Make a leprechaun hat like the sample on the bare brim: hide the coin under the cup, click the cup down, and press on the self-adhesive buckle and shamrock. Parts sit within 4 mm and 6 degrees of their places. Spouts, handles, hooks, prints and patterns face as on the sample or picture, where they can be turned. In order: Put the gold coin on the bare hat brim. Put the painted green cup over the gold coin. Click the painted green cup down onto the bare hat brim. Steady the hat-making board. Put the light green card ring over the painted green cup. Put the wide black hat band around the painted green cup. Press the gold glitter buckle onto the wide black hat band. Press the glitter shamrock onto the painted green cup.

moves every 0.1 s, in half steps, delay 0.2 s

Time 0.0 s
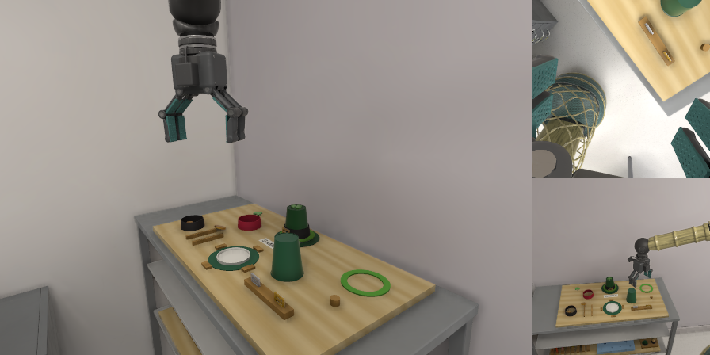C513 R468512392500600501593500464112e495421280

hold
B504500499
B513500496
R500502503 B526500492
B538500489
B548499486
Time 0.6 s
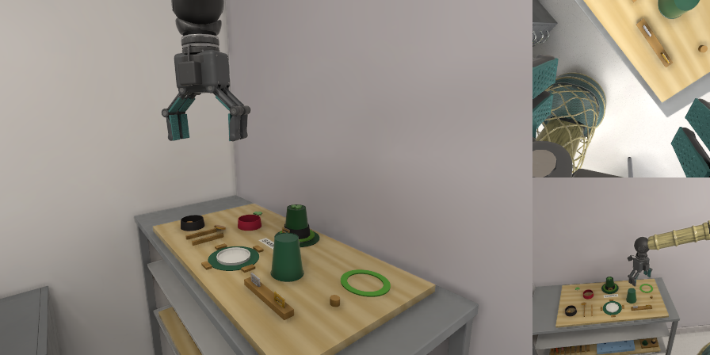C513 R470511394500600501593500463112e496421282

B555499483
B560499483
B563499483
B561499483
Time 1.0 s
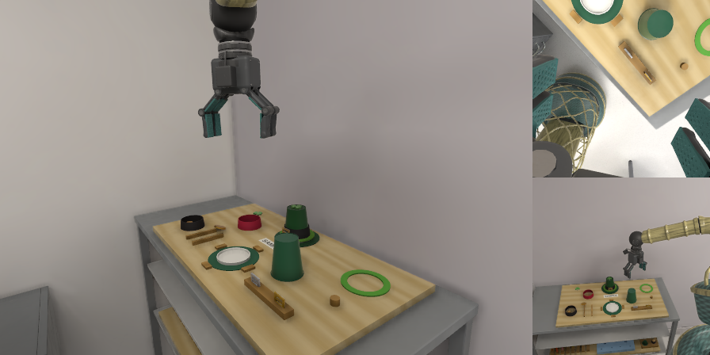C513 R483512406500600501591500459112e504421294

B557499484
B549499486
B540499489
B528500493
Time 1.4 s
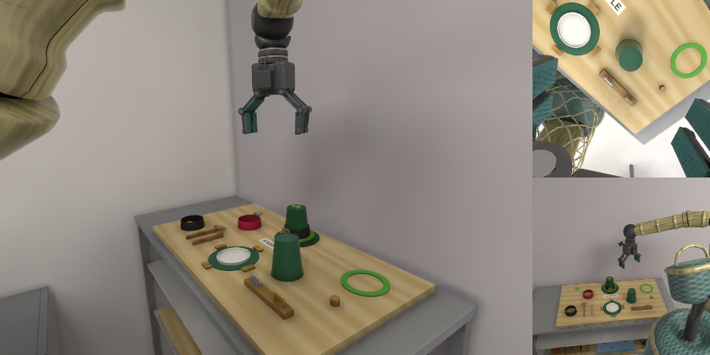C513 R501512424500600500589500455112e516421310

B515500497
hold
hold
hold
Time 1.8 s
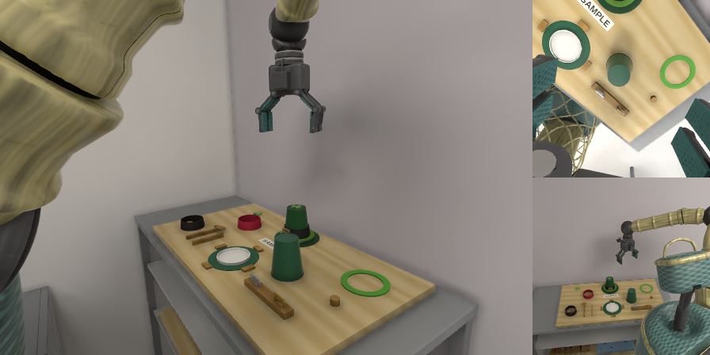C513 R510513432500600500588500453112e523421318

hold
hold
hold
hold
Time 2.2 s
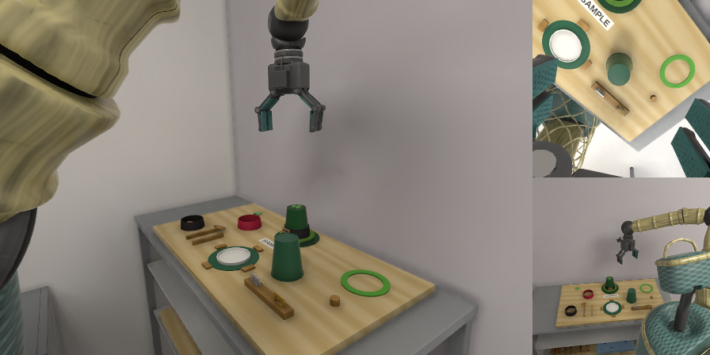C513 R510512432500600500588500453112e523421317

hold
hold
R482498516
R464496535499502501500
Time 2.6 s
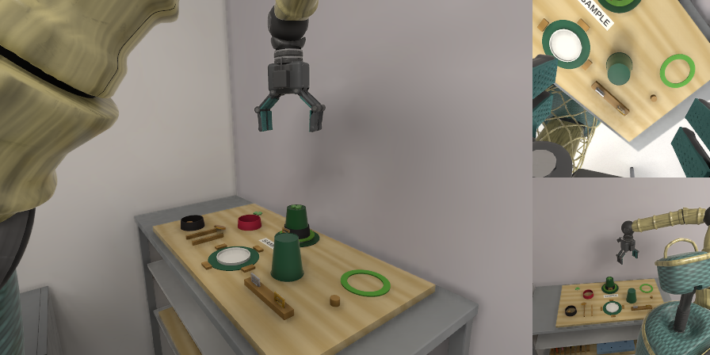C513 R510512432500600501588500453112e523421317

R442496558497504500500e468488563
R428496573500506500460e458486576
R420494579500508500460e451486583
R419492580500510500460e446488586
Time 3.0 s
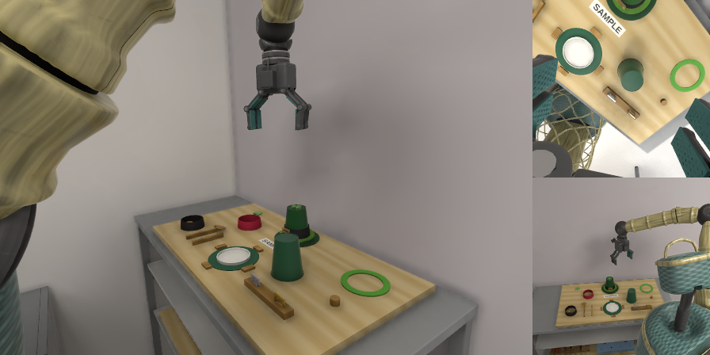C513 R501511441500600499587500451112e518419325

R416494583500510500471e441492585
R416496583503510500500e441498582
R416502583503512500500e440502584
R419512580501512501500e440508584
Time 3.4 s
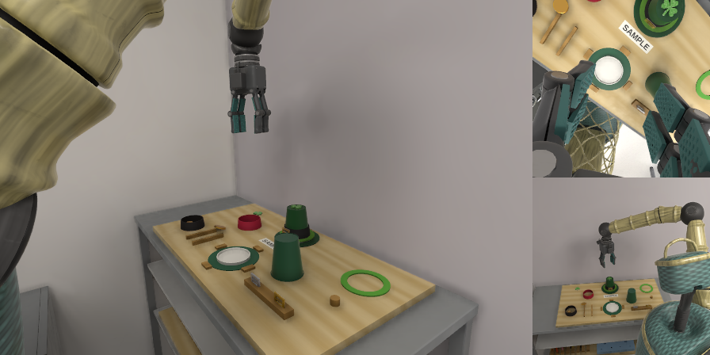C513 R486510456500600499584499445060e506417344

R427536571501510501500e447516579
R438560563500510500500e455526576
R456578546501512499500e469530565
R467592532503510500500
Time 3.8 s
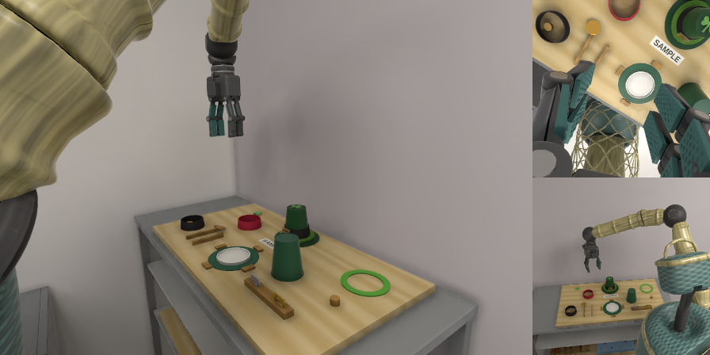C513 R467515475500600499579500438060e494418363

R478596523501510501500
R482600519501510501500
R483602517503508500500e490538548
R483602515501508499500e493542548
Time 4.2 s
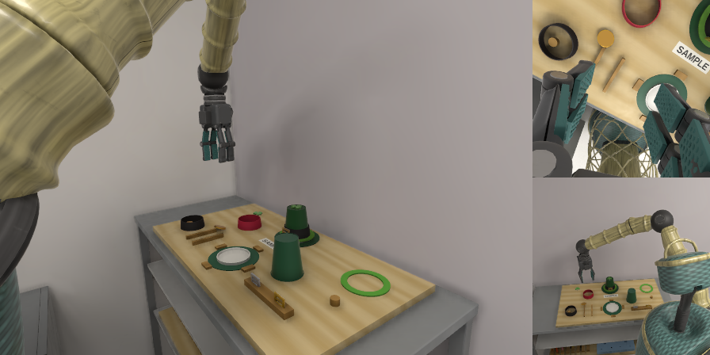C513 R460534482500600499573500432060e487425376

R483602515500506500500
R482600516501506501500
R482598516
R483588515e487548543
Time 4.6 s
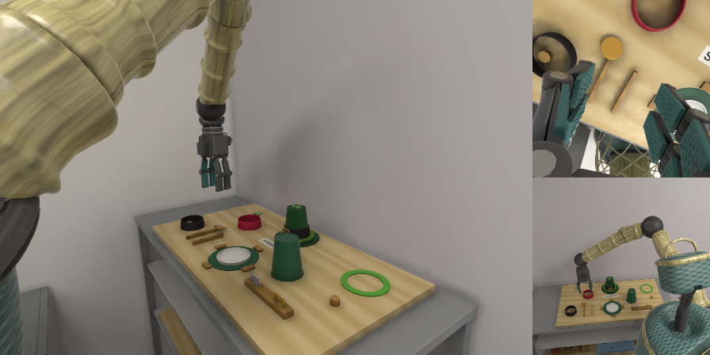C513 R457554485500600499570499429060e485435387

R486570512e491542536
R492552509e492530526
R496524504e495514511
Re497504503
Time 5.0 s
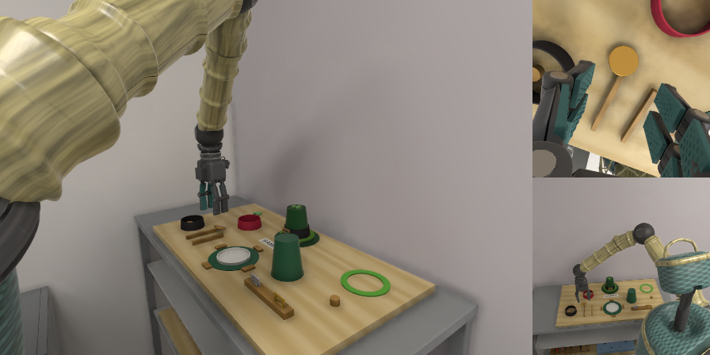C513 R453574489500600500569500427060e482445397

hold
hold
R507514510485498513500
R518530519470496529490
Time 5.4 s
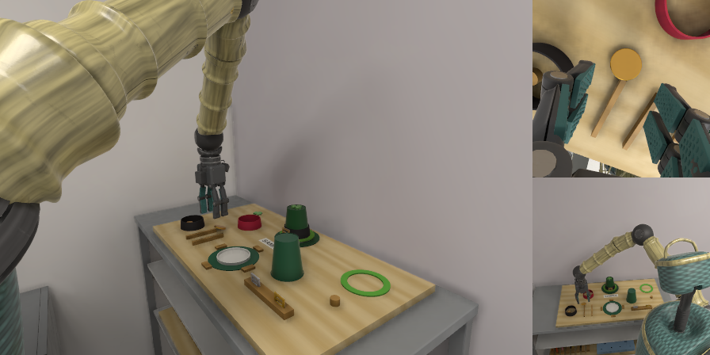C513 R453576489500600500569500427060e481446398

R526546522467498535500
R523548519471498530500e549622530
R507538510483498517500
R500530503
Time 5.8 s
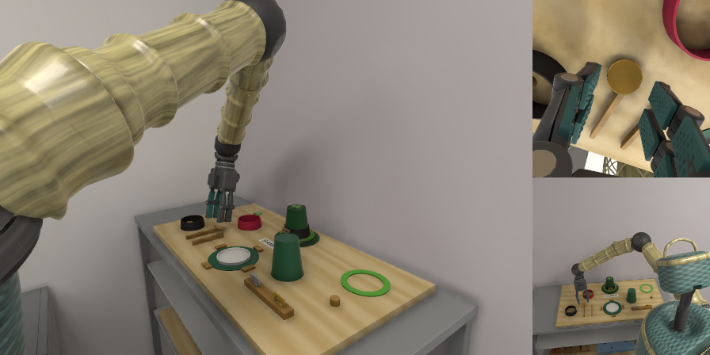C513 R457583493481596481570500429050e491463403

R500516500
hold
hold
R499500499
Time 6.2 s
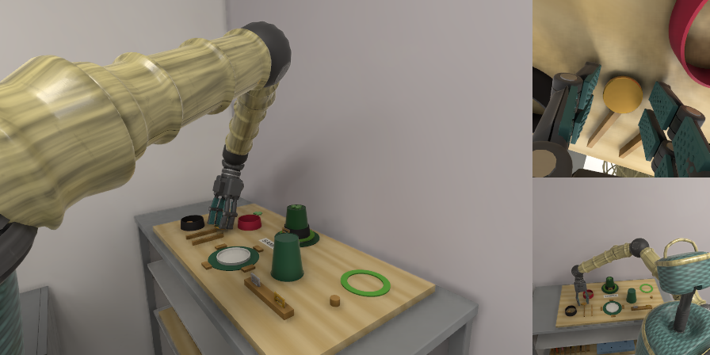C513 R457588494477594476571500429050e494475406

hold
hold
R500500500500500500484
hold
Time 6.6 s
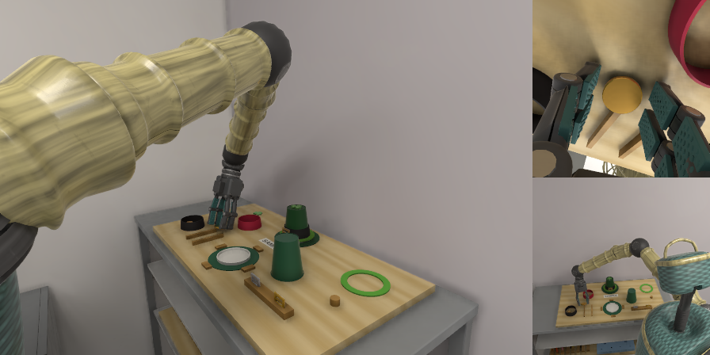C513 R457588494477594476571500429050e494475406

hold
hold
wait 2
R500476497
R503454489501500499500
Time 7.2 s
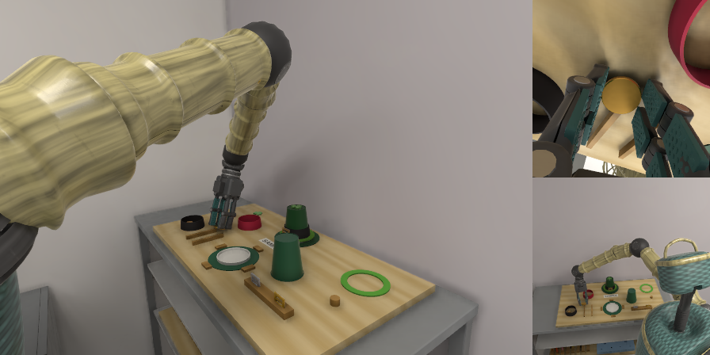C513 R457589494477594476571500429036e494475406

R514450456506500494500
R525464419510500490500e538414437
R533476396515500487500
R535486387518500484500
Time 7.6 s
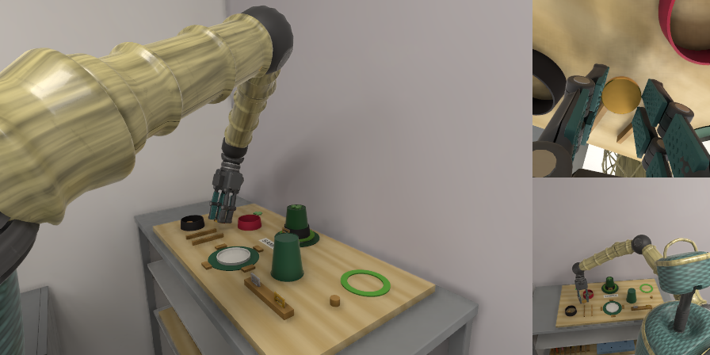C513 R458583492477595477571500429036e495467402

R534494386518500481500
R532500387516500480500e494406431
R531506394514500483500
R530510402511500488500
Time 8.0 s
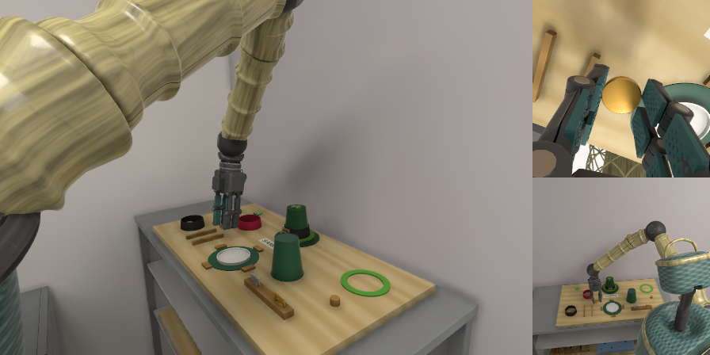C513 R465579466490599491570501429036e500445385

R522510424507500493500
R514510450
R506508476
R501504493499500499500
